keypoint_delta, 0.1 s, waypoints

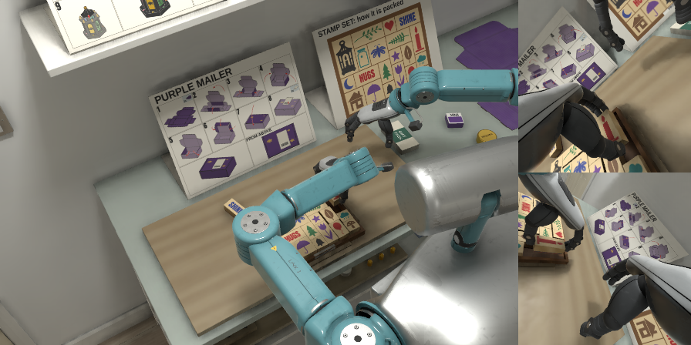R 237 1046 1000, 0 100 0, -95 0 32, 84, tips 15 -3 124, 21 96 125, 4 96 125. L 134 1098 882, 0 100 0, 50 0 -87, 59, tips 15 -7 124, 21 -81 125, 4 -81 125. Base. Camera 1182, -4 76 65, 100 5 0

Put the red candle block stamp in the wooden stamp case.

R500500501504499497496500500t500500500i500500500m500500500 L500500499492501513506500489t501490500i499506500m500504500 B500501500
